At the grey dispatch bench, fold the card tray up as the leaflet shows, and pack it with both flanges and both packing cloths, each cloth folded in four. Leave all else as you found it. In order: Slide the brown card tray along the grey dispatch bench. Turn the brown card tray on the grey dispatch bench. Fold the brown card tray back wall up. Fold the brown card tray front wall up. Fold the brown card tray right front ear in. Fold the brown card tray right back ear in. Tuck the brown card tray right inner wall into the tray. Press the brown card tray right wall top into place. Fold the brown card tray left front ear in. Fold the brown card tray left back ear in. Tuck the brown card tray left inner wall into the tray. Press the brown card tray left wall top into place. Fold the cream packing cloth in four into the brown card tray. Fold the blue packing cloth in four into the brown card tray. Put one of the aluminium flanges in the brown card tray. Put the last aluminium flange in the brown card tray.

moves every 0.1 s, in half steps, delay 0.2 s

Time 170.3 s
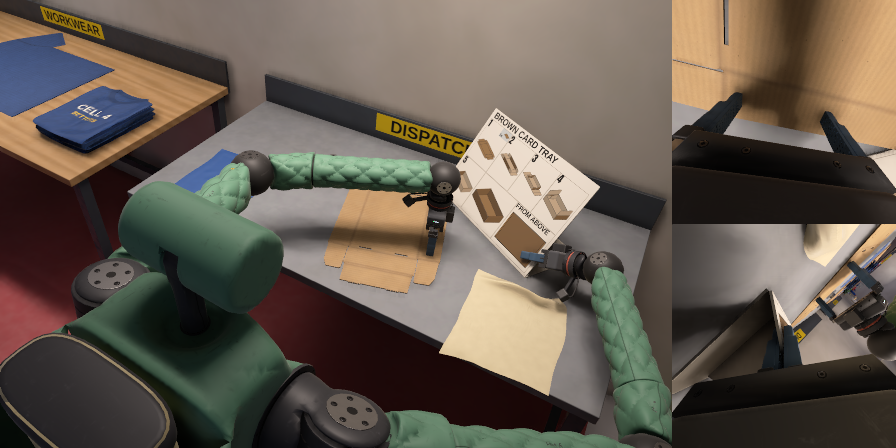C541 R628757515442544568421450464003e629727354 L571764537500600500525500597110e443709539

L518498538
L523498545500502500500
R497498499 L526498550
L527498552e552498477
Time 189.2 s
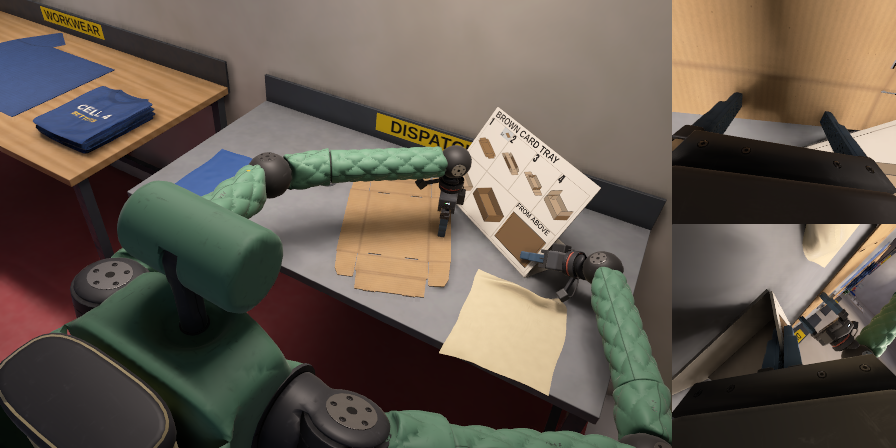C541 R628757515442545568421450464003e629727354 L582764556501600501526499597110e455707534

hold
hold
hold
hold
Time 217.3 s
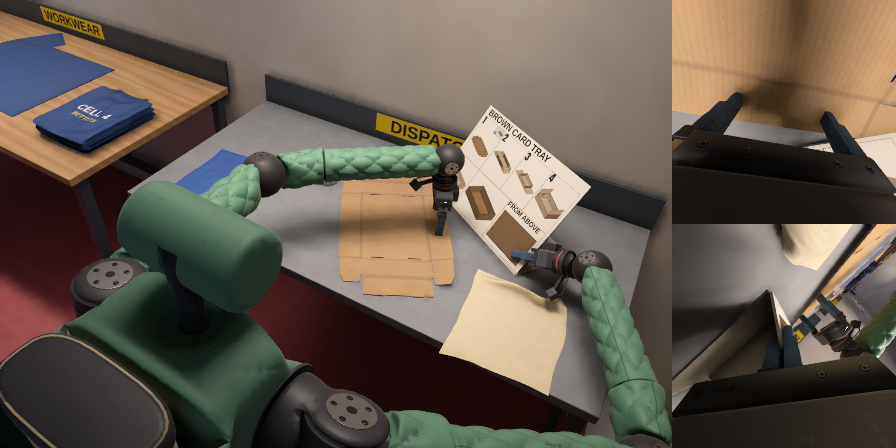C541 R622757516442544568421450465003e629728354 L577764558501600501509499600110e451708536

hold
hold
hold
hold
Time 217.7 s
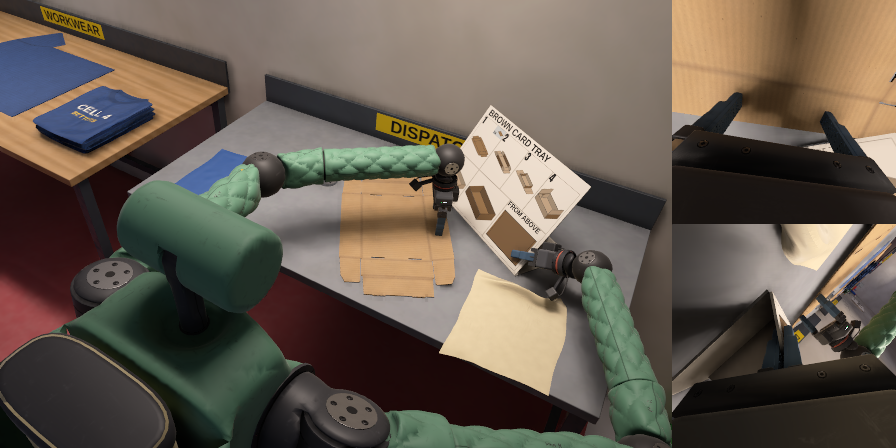C541 R622757516442544568421450465003e629728354 L577764558501600501509499600110e451708536

hold
hold
hold
hold
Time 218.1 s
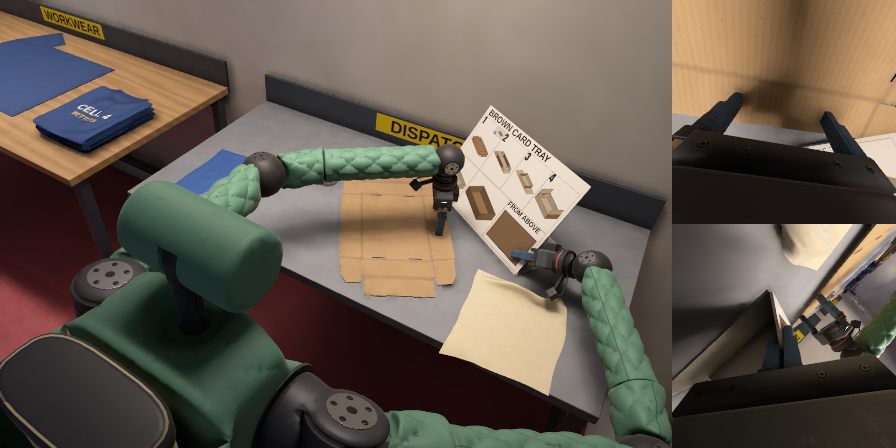C541 R622757516442544568421450465003e629728354 L577764558501600501509499600110e451708536

hold
hold
hold
hold
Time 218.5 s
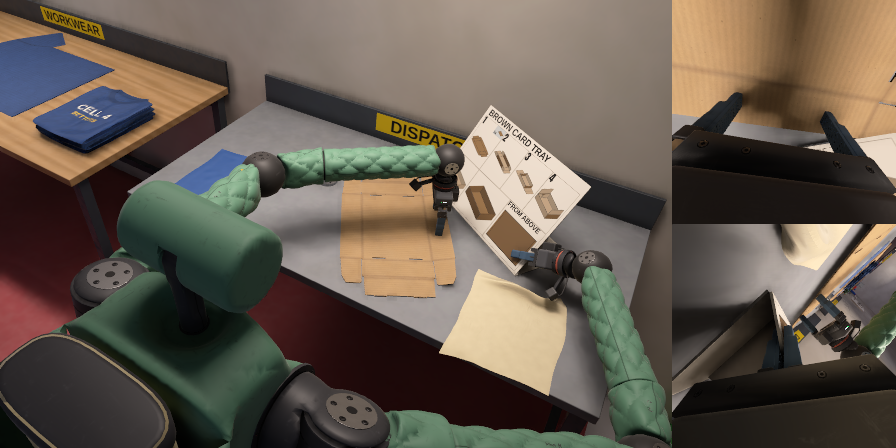C541 R622757516442544568421450465003e629728354 L577764558501600501509499600110e451708536

hold
hold
hold
hold
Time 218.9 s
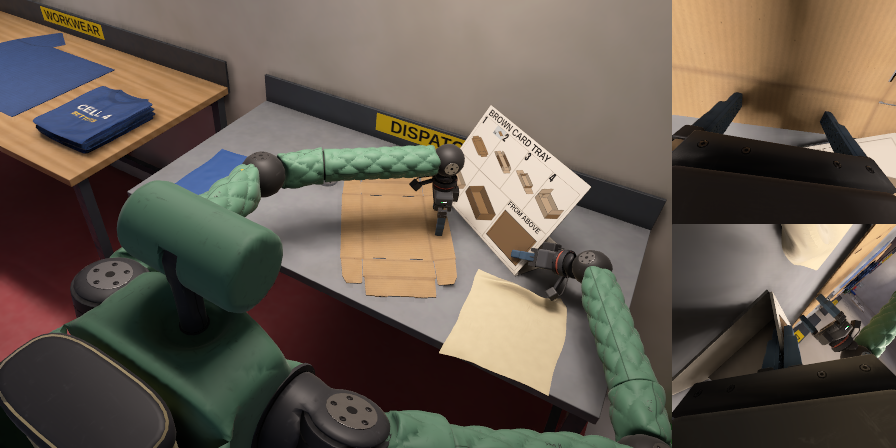C541 R622757516442544568421450465003e629728354 L577764558501600501509499600110e451708536

hold
hold
hold
hold
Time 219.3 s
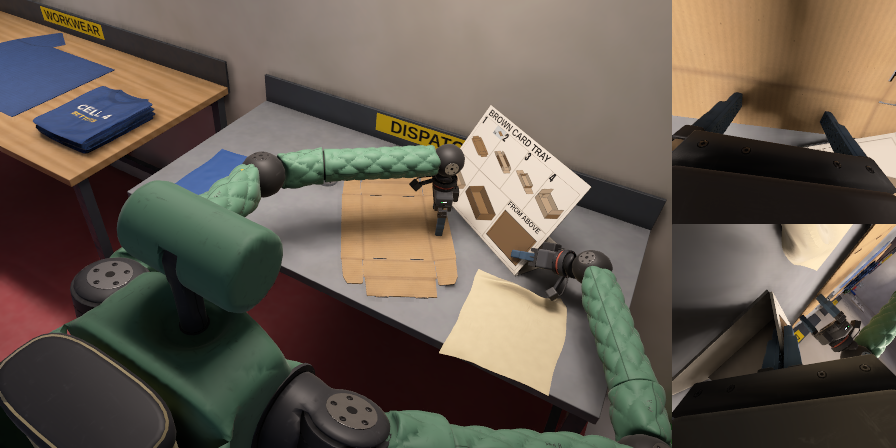C541 R622757516442544568421450465003e629728354 L577764558501600501509499600110e451708536

hold
hold
hold
hold
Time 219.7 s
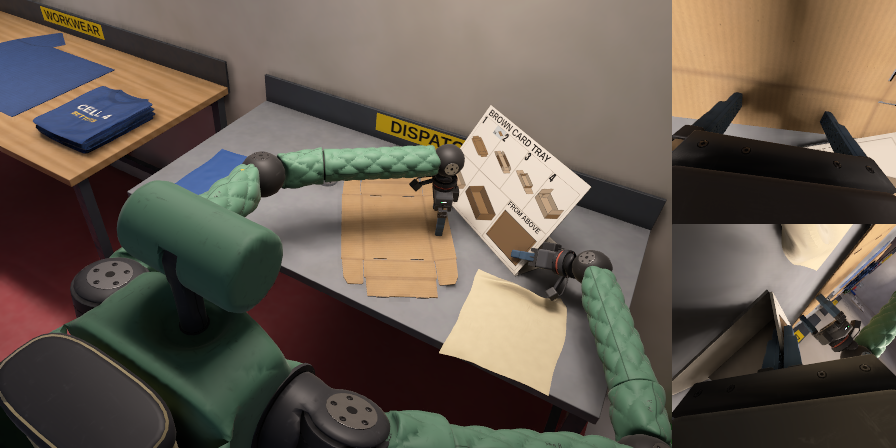C541 R622757516442544568421450465003e629728354 L577764558501600501509499600110e451708536

hold
hold
hold
hold
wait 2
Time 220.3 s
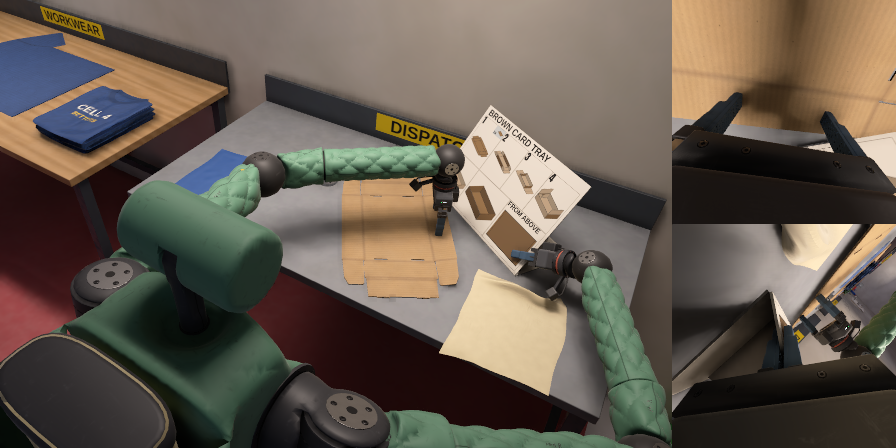C541 R622757516442544568421450465003e629728354 L577764558501600501509499600110e451708536

hold
hold
hold
hold
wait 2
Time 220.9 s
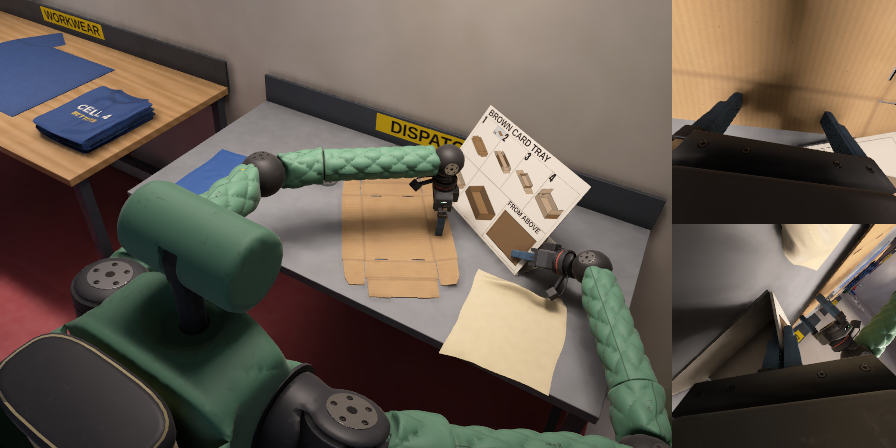C541 R622757516442544568421450465003e629728354 L577764558501600501509499600110e451708536

hold
hold
hold
hold
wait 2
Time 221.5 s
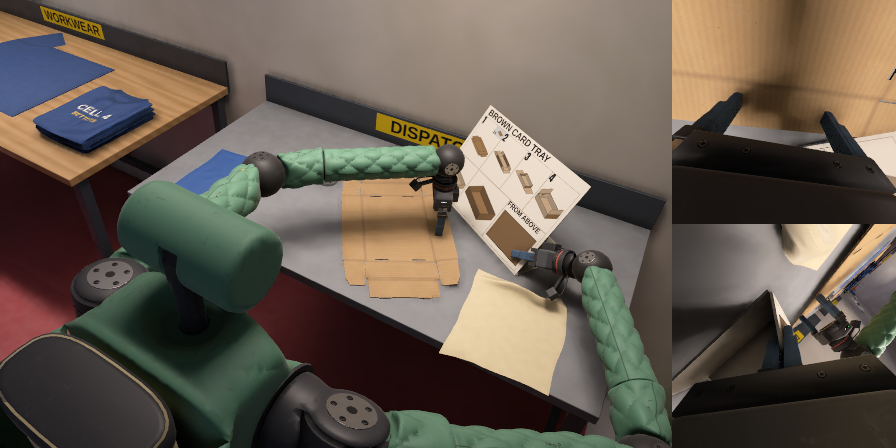C541 R622757516442544568421450465003e629728354 L577764558501600501509499600110e451708536

hold
hold
hold
hold
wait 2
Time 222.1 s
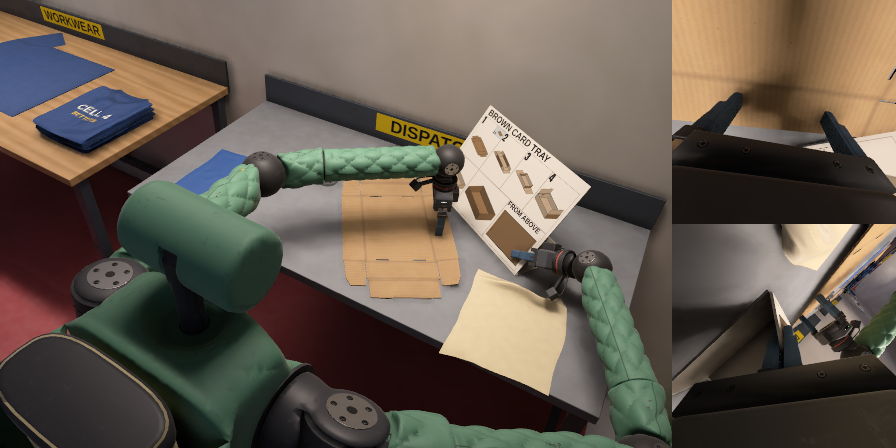C541 R622757516442544568421450465003e629728354 L577764558501600501509498600110e451708536

hold
hold
hold
hold
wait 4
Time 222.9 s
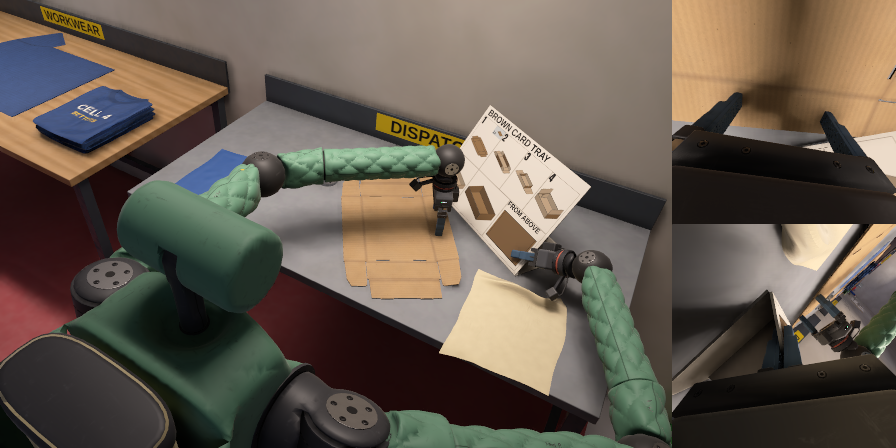C541 R622757516442544568421450465003e629728354 L577764557501600501509499600110e451708536

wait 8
R499496498
hold
L494502499497496502500
R499498498
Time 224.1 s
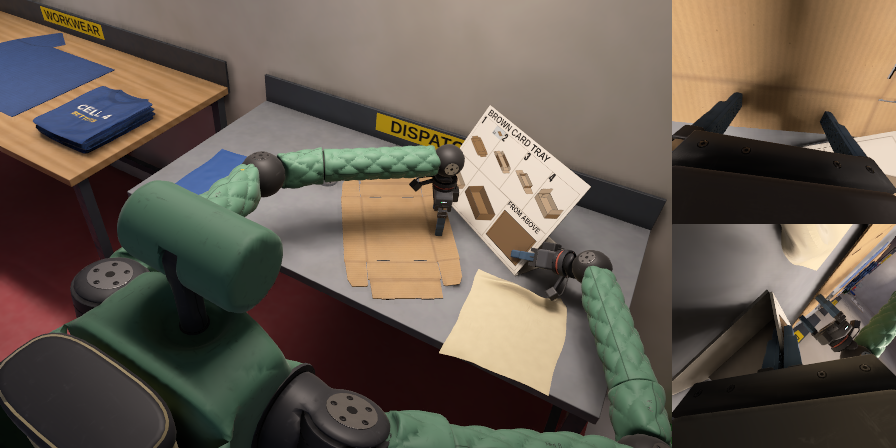C541 R622757516442544568421450465003e629728354 L577764558501600501509498600110e451708536

R498498497 L496502501
L496502501497496502500
R497496499
hold
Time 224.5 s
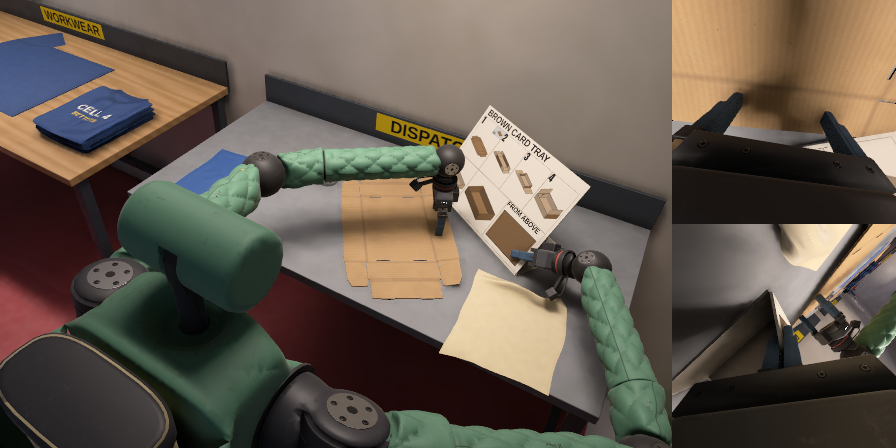C541 R622757516442544568421450465003e629728354 L577764558501600501508498600110e451708536

R497498499 L496502501497496499500
hold
hold
R496496498 L497502499497498502500
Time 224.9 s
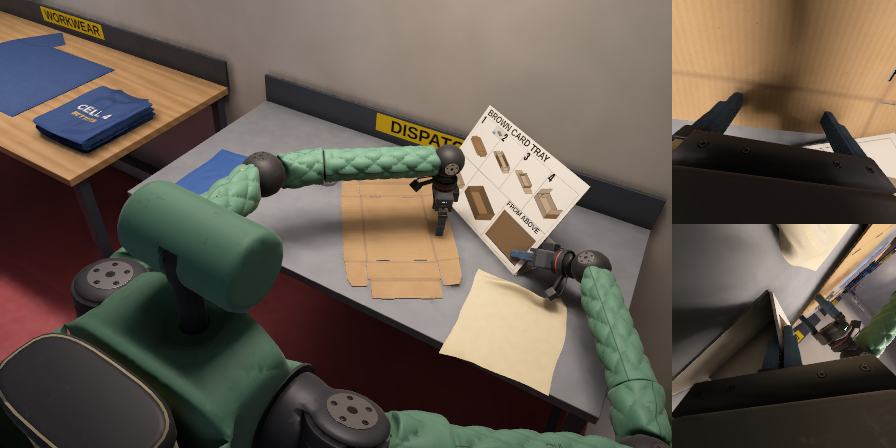C541 R622757516442544568421450465003e629728354 L577764558501600501506499600110e451708536

L497502499497496502500
hold
hold
R497498499 L496502501498498501500
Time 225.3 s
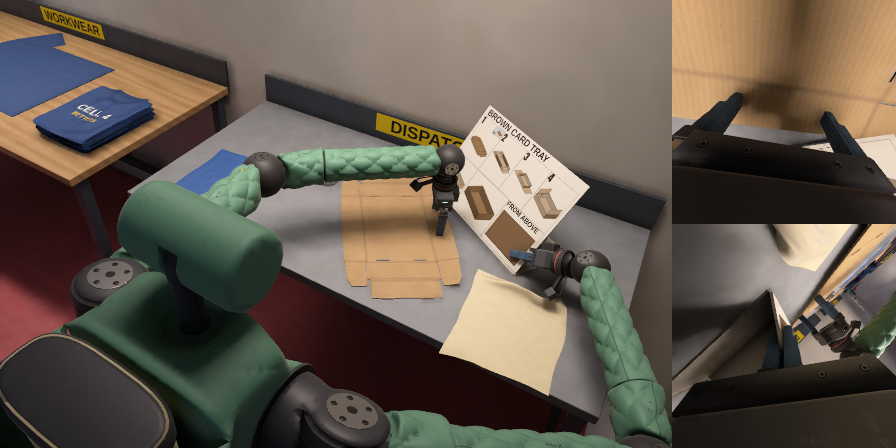C541 R621757516442544568421450465003e629728354 L577764558501600501505499600110e451708536

L496502501498496501500
R496498498
R494496499502502499500 L497502499498498501500
L497502499498498501500e521500491
hold
